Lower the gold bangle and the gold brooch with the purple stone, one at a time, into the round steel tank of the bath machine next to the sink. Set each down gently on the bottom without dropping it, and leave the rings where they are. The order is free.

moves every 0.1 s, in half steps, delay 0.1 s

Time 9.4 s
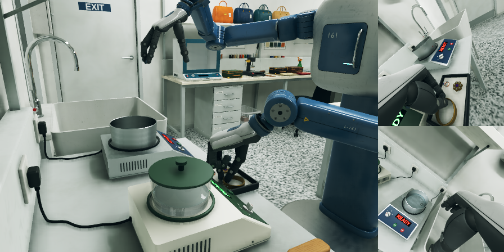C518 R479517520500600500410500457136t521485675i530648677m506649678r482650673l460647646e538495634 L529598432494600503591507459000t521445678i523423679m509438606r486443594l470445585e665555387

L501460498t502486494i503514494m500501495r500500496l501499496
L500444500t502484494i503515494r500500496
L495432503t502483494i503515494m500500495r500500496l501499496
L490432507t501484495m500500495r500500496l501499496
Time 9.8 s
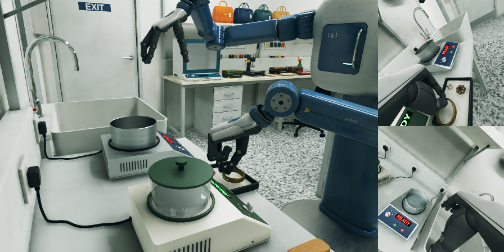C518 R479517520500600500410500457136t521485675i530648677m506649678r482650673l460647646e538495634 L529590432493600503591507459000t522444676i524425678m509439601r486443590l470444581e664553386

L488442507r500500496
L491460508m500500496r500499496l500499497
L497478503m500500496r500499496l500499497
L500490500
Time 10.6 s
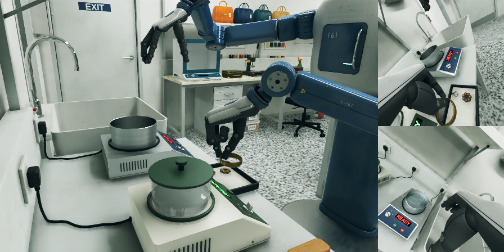C518 R479517520500600500410500457136t521485675i530648677m506649678r482650673l460647646e538495634 L526580433493600503591507459000t522444676i524424678m509438591r486441581l469441573e659550385

L490476507500494500500m500498498r500498499
L477454514500488500500
L465432521498486499500
L450416529498484499500
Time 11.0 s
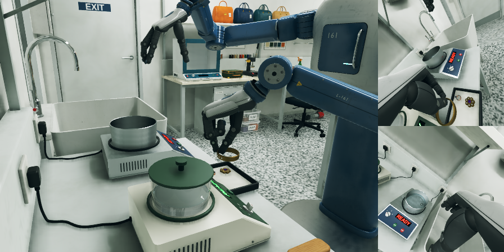C518 R479517520500600500410500457136t521485675i530648677m506649678r482650673l460647646e538495634 L523574435494600503593507464000t522444676i524424678m509436589r486440580l469441573e656549386

L440410535498482499500e412464525
L430414541500480500500
L421420544499478502500
L414434548499478502500
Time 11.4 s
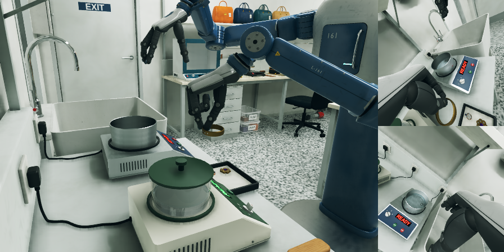C518 R479517520500600500410500457136t521485675i530648677m506649678r482650673l460647646e538496634 L510557442494600502597506476000t522444676i524424678m509436589r486440580l469441573e640542390

L408450553498478501500
L403466556498476501500
L400480559499476504500
L398490558499478504500
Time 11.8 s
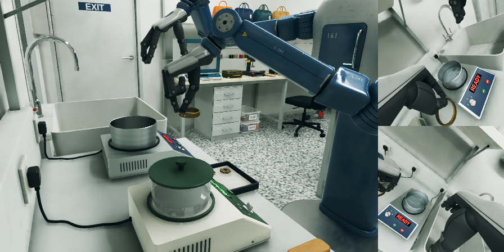C518 R479517520500600500410500457136t521485675i530648677m506649678r482650673l460647646e538495634 L491548453495600501600505492000t522444676i524424678m509436589r486440580l469441573e620535403

L396496558497480503500
L396498558497480503500
L398500558498482506500e427446596
L405508556498484506500e436428580
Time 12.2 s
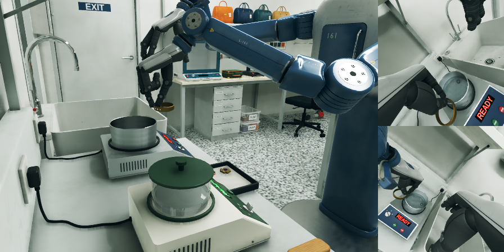C518 R479517520500600500410500457136t521485675i530648677m506649678r482650673l460647646e538495634 L470548465496600500600504506000t522444676i524424678m509436589r486440580l469441573e603527422

L413520550498486506500e440416570
L433530537498488506500e455426556
L461534520e474454534
L484528506e490480514
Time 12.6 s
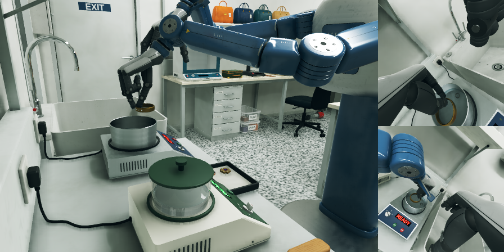C518 R479517520500600500410500457136t521485675i530648677m506649678r482650673l460647646e538495634 L453552474496600499599504515000t522444676i524424678m509436589r486440580l469441573e591511436

R505496497
hold
L505498497
Lt503484495r500499499
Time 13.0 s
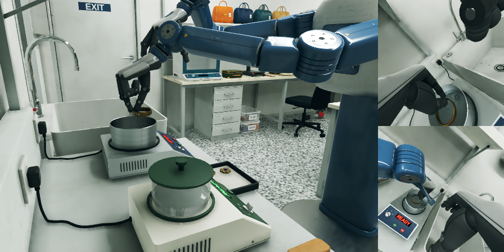C518 R479517519500600500410500457136t521485675i530648677m506649678r482650673l460647646e538495634 L452555474494600499599507515000t522444676i524424678m509436589r486440580l469441573e590508436

hold
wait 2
L504496499
hold
L504496501
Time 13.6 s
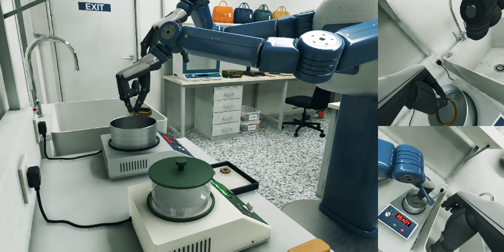C518 R479517520500600500410500457136t521485675i530648677m506649678r482650673l460647646e538495634 L452555474493600499599507515000t522444677i524424678m509436589r486439579l469441573e590509436

hold
hold
L505510495e495496509
L506526493e498490501
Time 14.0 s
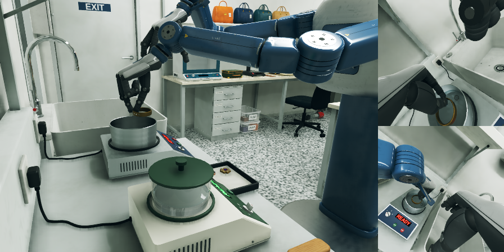C518 R479517520500600500410500457136t521485675i530648677m506649678r482650673l460647646e538495634 L452555475493600499599507515000t522444677i524424678m509436589r486439579l469441573e590509436

L507546491e499488498
L504556493e495488503
L505564495e493490509
L505562497e494494513
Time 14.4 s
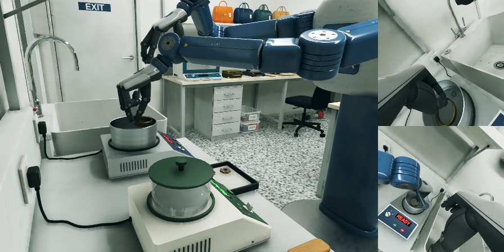C518 R479517520500600500410500457136t521485675i530648677m506649678r482650673l460647646e538495634 L452566473493600498599507515000t522444677i524424678m509436589r486439579l469441573e591507434

L504554499e495502519
L504546499e495514524
L504532499t501485495i502516494
L506520502
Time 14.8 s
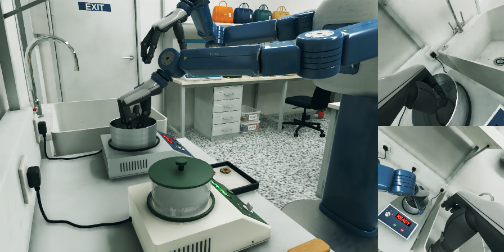C518 R479517520500600500410500457136t521485675i530648677m506649678r482650673l460647646e538495634 L452578473493600499599507515000t522444677i524424678m509436589r486439579l469441573e590508435

L506512500
L504510499
L504506499
hold
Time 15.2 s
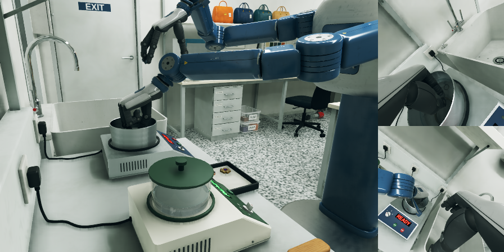C518 R479516520500600500410500457136t521485675i530648677m506649678r482650673l460647646e538495634 L452580473493600499599507515000t522444677i524424678m509436589r486439579l469441573e591509435

hold
L502500499
L502496499t501490496i501510496m500500503r500501502l501501502
Lt500500499i499500499m500502510r500501506l501503508
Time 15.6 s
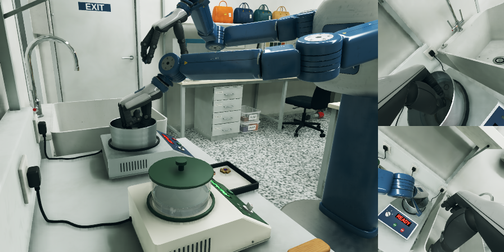C518 R479517520500600500410500457136t521485675i530648677m506649678r482650673l460647646e538495634 L452580473493600499599507515000t522444677i524424678m509436589r486439579l469441573e591509435

L504494499t500506500i499493500m500500510r500505510l501502506
L504488499t500507500i499492500m500501512r500503511l501502509
L504480499t500507501i499493500
L504472499t500503500i499497500m500501505r500499504l501502504
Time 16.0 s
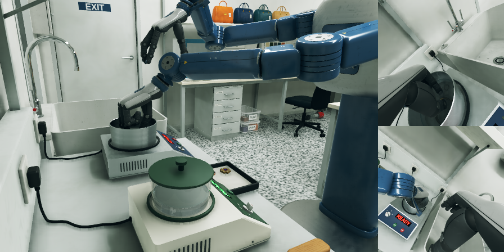C518 R479517520500600500410500457136t521485675i530648677m506649678r482650673l460647646e538495634 L452579473493600499599507515000t521449676i523418678m509437602r486444591l470444582e591509435

L504466499i500499500m499500502r500500502l500500502
L504458499l500500501
L502448499
L502438499e490468507
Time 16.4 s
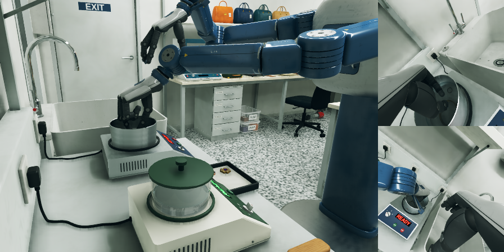C518 R479517520500600500410500457136t521485675i530648677m506649678r482650673l460647646e538495634 L452572473493600499599507515003t521451676i523416678m508438605r486443594l470444585e591506433

L504428499e489454503
L511422499e494450492
L521426493
L539440488501508498500
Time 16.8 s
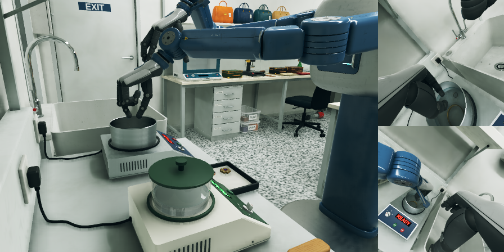C518 R479517520500600500410500457136t521485675i530648677m506649678r482650673l460647646e538495634 L453558473493600498599508515003t521451676i523416678m508438605r486443594l470444585e590498430

L555456480501514498500t500503500i499497500
L569476476501520498500t500506500i499494500
L574488473501524498500t500509500i499491500
L576498474501528496500t500511500i499489500
